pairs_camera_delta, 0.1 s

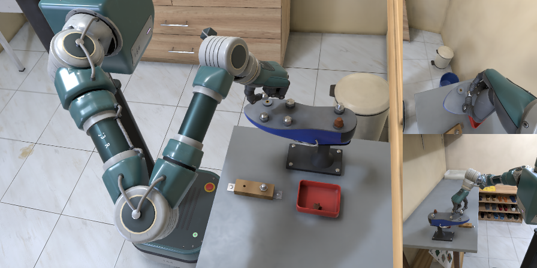R 150 -83 891, 12 61 79, 88 -43 20, 6, tips 18 32 107, 18 60 108, 6 45 62, -10 42 56, -22 41 51. Base. Camera 896, -16 -60 -78

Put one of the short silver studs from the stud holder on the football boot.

position x=+9 y=-5 z=+19 rotation rx=+0.0 ry=+2.0 rz=-0.9 grip=-6 thumb thumb_x=+0 thumb_y=+4 thumb_z=-2 index index_x=+1 index_y=-7 index_z=-4 middle middle_x=+0 middle_y=+0 middle_z=+0 ring ring_x=+0 ring_y=+0 ring_z=+0 little little_x=+0 little_y=+0 little_z=+0 | base forward=+0 left=+0 turn_left=+0.0
